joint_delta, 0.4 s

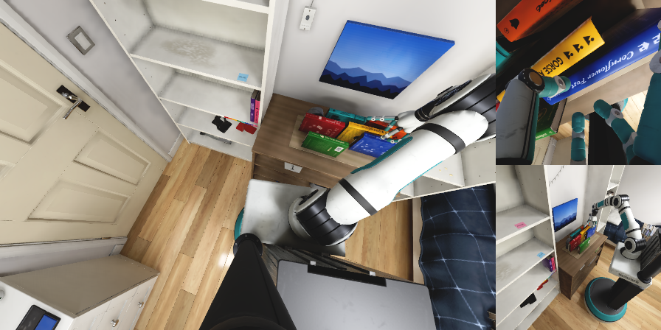R joints 44 50 75 8 60 143, 536 -415 201, 2 13 -99, -98 18 0, 42, tips 0 -29 146, 113 -37 129, 17 23 147, -17 23 147, -113 -37 129. Torso joints 745. Base. Camera -2 193 905, 36 6 -93, 16 -99 0

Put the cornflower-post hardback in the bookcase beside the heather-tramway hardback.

R502524494501483495501t500500500i500500500m500500500r500500500l500500500 B500500500
